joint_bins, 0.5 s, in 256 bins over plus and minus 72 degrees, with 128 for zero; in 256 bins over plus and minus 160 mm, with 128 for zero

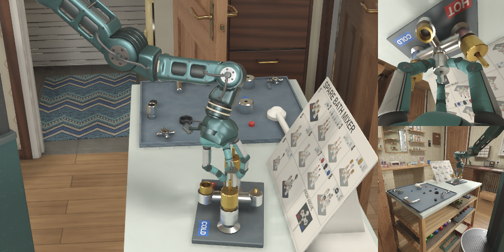R joints 64 43 46 -26 -103 -44, 276 -500 126, 14 -24 -96, 93 -31 21, 29, tips 0 -23 152, 20 11 153, -20 12 153. Torso joints 811. Base. Camera -716 -1300 956, 64 60 -48, 68 -73 -1

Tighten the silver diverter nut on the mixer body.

141 142 99 188 126 214 24 128 127 128 128 128 128 128 129 128 128 128 128 128
